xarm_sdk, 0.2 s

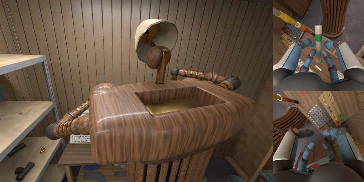R 441 -386 590, 0 0 -100, -17 -99 0, 49, tips 0 -34 179, 35 0 179, 0 34 179, -35 0 179. L 501 136 399, -44 -42 -79, -81 57 15, 31, tips 0 25 179, 25 -1 179, 1 -25 179, -25 0 179. Base. Camera -453 298 1127, 86 -33 -39, -33 -94 5
right.set_servo_cartesian([441.1, -386.0, 589.8, 179.9, 0.1, -9.5])
right.set_gripper_position(214)
right.move_thumb(0.0, -34.3, 178.5)
right.move_index(35.0, -0.2, 179.1)
right.move_middle(0.2, 34.5, 178.8)
right.move_ring(-34.5, 0.3, 178.5)
left.set_servo_cartesian([501.2, 135.5, 399.5, 169.5, -36.2, -118.6])
left.set_gripper_position(134)
left.move_thumb(0.0, 24.8, 178.9)
left.move_index(25.1, -0.5, 179.1)
left.move_middle(0.6, -25.5, 178.8)
left.move_ring(-24.8, 0.2, 178.7)
base.move(0.0, 0.0, 0.0)

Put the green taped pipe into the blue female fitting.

right.set_servo_cartesian([441.2, -385.9, 589.7, 179.9, 0.1, -9.5])
right.move_index(35.1, -0.2, 179.1)
right.move_middle(0.2, 34.6, 178.8)
right.move_ring(-34.6, 0.3, 178.5)
left.set_servo_cartesian([496.6, 117.5, 449.3, 163.8, -42.6, -109.9])
left.set_gripper_position(67)
left.move_thumb(0.0, 18.5, 176.0)
left.move_index(15.3, 4.3, 174.3)
left.move_middle(-1.9, -17.3, 175.6)
left.move_ring(-17.5, -3.4, 175.5)
base.move(0.1, 0.1, 0.0)
